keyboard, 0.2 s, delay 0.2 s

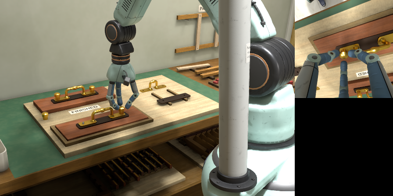R -77 494 1087, 1 100 0, -97 1 24, 25, tips 0 -21 147, 17 10 146, -18 10 147. Base. Camera 575, 1 40 92, 100 -2 0

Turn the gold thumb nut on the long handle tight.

> q24 x1
